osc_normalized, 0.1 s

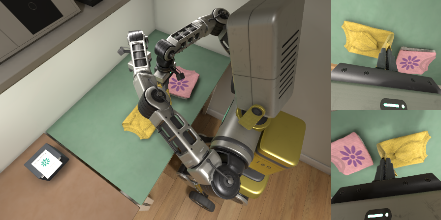R 404 -56 972, 0 3 -100, -1 100 3, 3. L 532 -54 972, 0 3 -100, 1 -100 -3, 4. Base. Camera 135 359 1595, 28 -43 -86, -85 -52 -2

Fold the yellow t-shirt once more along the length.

[0.000, 0.000, 0.000, 0.000, 0.000, 0.000, 0.94, 0.000, 0.000, 0.000, 0.000, 0.000, 0.000, 0.89, 0.000, 0.000, 0.000]
